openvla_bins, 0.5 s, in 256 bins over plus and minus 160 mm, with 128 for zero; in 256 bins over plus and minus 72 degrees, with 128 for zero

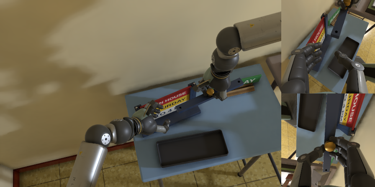R 265 -4 1047, 7 43 90, -54 -74 40, 12, tips 0 -12 142, 23 13 145, 0 18 147, -23 8 143. L 77 85 1046, 61 -13 78, 64 66 -39, 35, tips 0 27 145, 23 -25 146, 0 -25 146, -23 -25 147. Camera 1187, -11 -46 -88

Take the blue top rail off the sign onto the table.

185 171 190 132 133 141 0 128 130 127 128 127 127 128 127 127 128 127 128 136 64 147 126 136 155 70 128 128 128 128 128 128 128 128 128 128 128 128
